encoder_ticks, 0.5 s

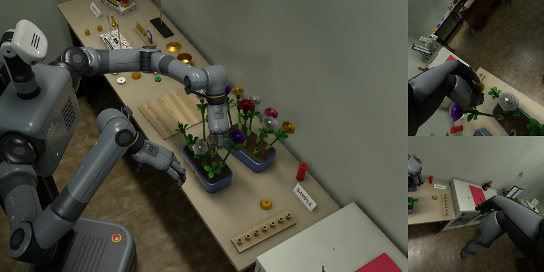R joints 68 74 -24 110 -103 100 -135, 500 -175 1260, 0 0 -100, 100 0 0, 96, tips 17 -13 122, 29 106 123, 6 107 125, -18 107 121. L joints 52 49 -31 101 83 -83 -19, 599 129 1081, -1 8 -100, -36 93 8, 31, tips 17 -25 123, 26 -72 124, 6 -74 124, -14 -43 56. Torso joints 697. Base. Camera 758 -931 2333, -12 64 -76, 98 19 1
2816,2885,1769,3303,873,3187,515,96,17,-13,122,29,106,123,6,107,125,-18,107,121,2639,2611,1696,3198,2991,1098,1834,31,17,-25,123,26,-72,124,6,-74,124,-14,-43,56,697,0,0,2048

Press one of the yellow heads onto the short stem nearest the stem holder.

2818,2884,1769,3304,873,3188,517,96,17,-13,122,29,106,124,6,107,125,-18,107,121,2670,2501,1598,3108,2935,1132,1786,16,20,-47,116,25,-59,121,6,-62,120,-14,-43,56,697,0,0,2048
